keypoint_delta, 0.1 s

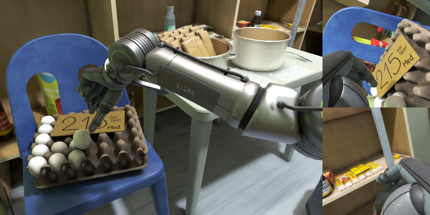R 868 307 1279, -76 57 32, 25 -19 95, 114, tips 18 -13 147, 25 124 148, 5 125 149, -15 125 145, -33 123 122. L -173 337 494, -51 85 -14, 26 -1 -96, 40, tips 18 -16 148, 18 -95 149, 7 -52 89, -12 -48 79, -26 -46 71. Camera 965, 0 53 85, 100 0 0

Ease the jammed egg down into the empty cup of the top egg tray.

R500500500 L484524500499501510504500493t501491499i501509499m500500498r500500498l501500498
